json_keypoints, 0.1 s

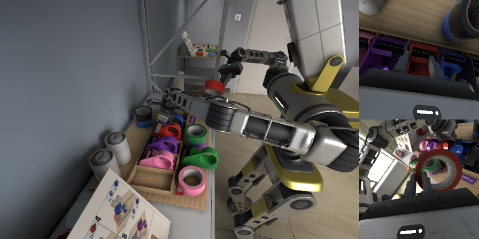R 288 -223 277, 40 79 -46, 72 -59 -38, 17. L 593 -81 83, 37 -3 -93, -7 -100 0, 49. Base. Camera 421 546 605, 8 -80 -59, -99 -11 1
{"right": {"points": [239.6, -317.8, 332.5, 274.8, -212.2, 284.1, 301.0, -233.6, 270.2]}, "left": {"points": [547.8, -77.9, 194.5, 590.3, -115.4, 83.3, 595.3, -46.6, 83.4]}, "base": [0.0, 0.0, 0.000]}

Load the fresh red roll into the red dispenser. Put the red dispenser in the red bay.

{"right": {"points": [247.9, -307.9, 335.5, 289.0, -207.1, 284.1, 303.6, -218.9, 276.5]}, "left": {"points": [546.8, -76.1, 222.4, 589.7, -104.8, 111.2, 593.3, -54.7, 111.0]}}
